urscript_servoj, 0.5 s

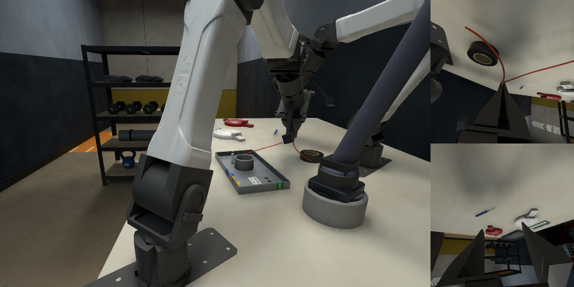R joints 0 -26 130 41 87 -10, 320 -301 116, 58 4 -82, -16 98 -6, 75. L joints 72 24 95 16 90 4, 216 -187 71, 22 -66 -72, 93 36 -5, 2. Camera -164 385 241, 77 -57 -30, -60 -80 0
servoj([-0.0066, -0.4621, 2.2753, 0.7145, 1.5236, -0.1747]) # right
rq_move(0) # right
servoj([1.2561, 0.4265, 1.6613, 0.2802, 1.5748, 0.0705]) # left
rq_move(248) # left

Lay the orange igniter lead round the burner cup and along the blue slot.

servoj([1.3051, 0.3210, 1.8843, 0.1788, 1.4885, 0.0354]) # left
rq_move(249) # left
